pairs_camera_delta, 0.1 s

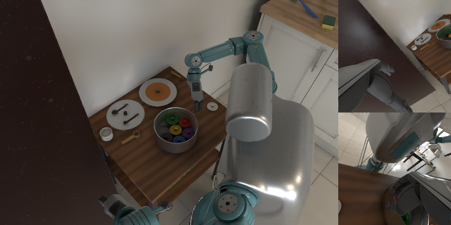R 131 -30 1286, 0 62 79, 7 79 -61, 26, tips 15 26 124, 24 68 126, 7 67 125. L -130 293 756, 0 61 79, 75 52 -40, 96, tips 15 12 123, 21 -106 124, 4 -106 125. Base. Camera 1116, 0 -61 -79

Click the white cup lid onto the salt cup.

R: position x=+43 y=-19 z=+36 rotation rx=+0.2 ry=-5.1 rz=-6.6 grip=+1 thumb thumb_x=+0 thumb_y=+0 thumb_z=+0 index index_x=+0 index_y=+0 index_z=+0 middle middle_x=+0 middle_y=+0 middle_z=+0 | L: position x=+0 y=+0 z=+0 | base forward=+0 left=+0 turn_left=+0.0
